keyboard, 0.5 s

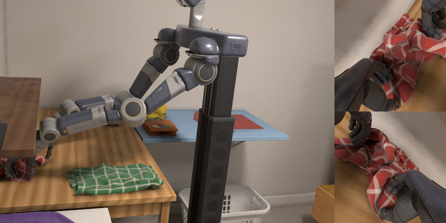R -478 656 1466, -2 100 -1, -95 -2 -30, 36, tips 15 21 124, 21 72 125, 4 72 125, -12 73 122, -28 75 109. L -488 657 1291, -3 100 1, 97 3 -23, 41, tips 15 -18 124, 21 -74 125, 4 -74 125, -13 -75 121, -27 -77 109. Base. Camera 1493, 2 27 96, 100 -9 0

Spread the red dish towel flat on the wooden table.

R> f1 x7 thumb 0 4 1 index 0 -5 0 middle 0 -5 0 ring 0 -5 0 little 0 -4 0 L> f1 w1 l1 x8 thumb 0 -5 0 index 0 4 0 middle 0 5 0 ring 0 4 0 little 0 4 0
